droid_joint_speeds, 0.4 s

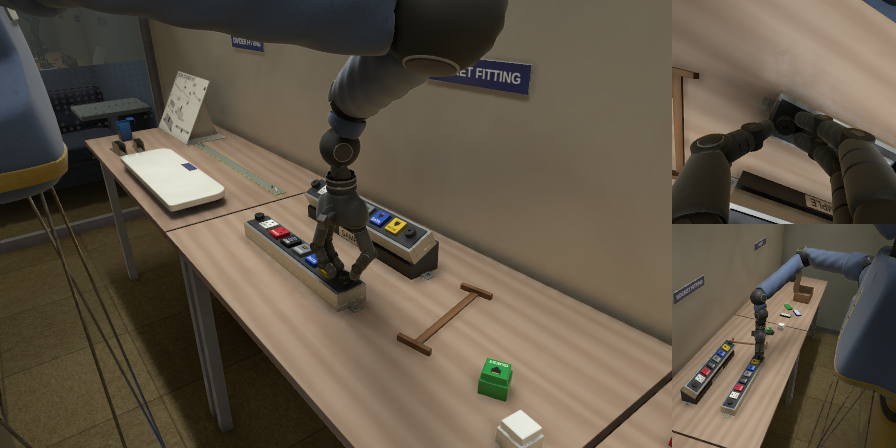R joints 78 48 -107 114 -69 -18 42, 609 -256 863, 1 0 -100, -37 93 0, 25, tips 0 -24 176, 15 24 178, -15 23 178. Torso joints 865. Base. Camera 92 -992 1396, 51 75 -43, 82 -58 -4

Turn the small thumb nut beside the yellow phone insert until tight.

[0.09, -0.03, -0.12, 0.00, 0.07, 0.04, -1.79, 0.83, 0.000, 0.000, 0.000, 0.000, 0.000, 0.000, 0.000, 0.000, 0.000, -0.002, 0.000, 0.000, 0.000]
